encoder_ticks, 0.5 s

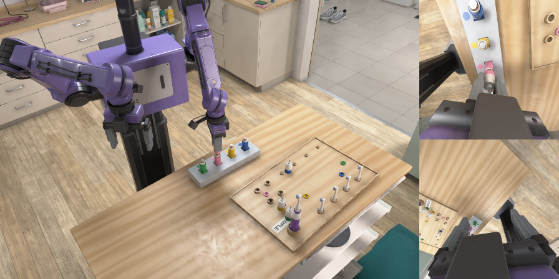R joints 152 28 46 94 109 104 -137, 476 -159 366, 0 0 -100, -57 -82 0, 94. L joints 163 -10 13 133 20 -33 90, 367 164 129, 0 0 -100, 97 -24 0, 25. Torso joints 787. Base. Camera 1244 -270 1004, -69 32 -65, 46 89 -5
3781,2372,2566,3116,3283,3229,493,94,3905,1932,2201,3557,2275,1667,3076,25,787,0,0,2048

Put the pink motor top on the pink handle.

3781,2372,2566,3115,3283,3229,493,94,3903,1932,2204,3558,2270,1672,3083,0,787,0,0,2048
